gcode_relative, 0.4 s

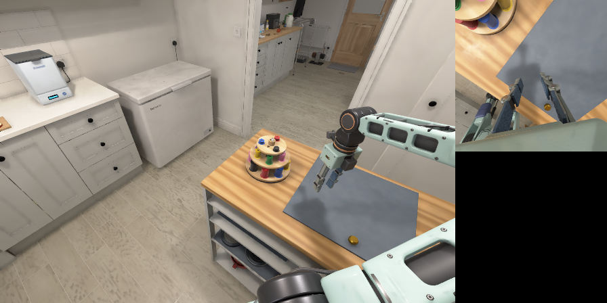R 378 -345 1012, 3 -1 -100, 7 -100 1, 45. Base. Camera 2 115 1581, 73 -18 -65, -24 -97 0

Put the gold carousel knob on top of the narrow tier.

G91 G1 X-86.1 Y-19.6 Z-29.7 A-0.2 B1.2 C10.3 S44.8
